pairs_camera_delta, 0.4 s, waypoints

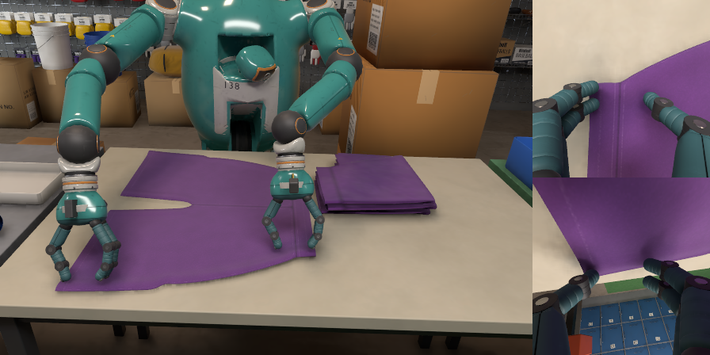R -332 172 752, 6 100 -4, 100 -7 -5, 51, tips 0 -35 145, 12 33 146, -12 33 146. L 59 131 852, 5 100 0, -100 5 6, 52, tips 0 35 146, 12 -34 147, -12 -34 147. Base. Camera 533, 3 -89 -46

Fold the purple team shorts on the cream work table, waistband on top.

R: position x=+0 y=+7 z=+3 grip=+1 thumb thumb_x=+0 thumb_y=+0 thumb_z=+0 index index_x=+0 index_y=+0 index_z=+0 middle middle_x=+0 middle_y=+0 middle_z=+0 | L: position x=+0 y=+5 z=+3 thumb thumb_x=+0 thumb_y=+0 thumb_z=+0 index index_x=+0 index_y=+0 index_z=+0 middle middle_x=+0 middle_y=+0 middle_z=+0 | base forward=+0 left=+0 turn_left=+0.0
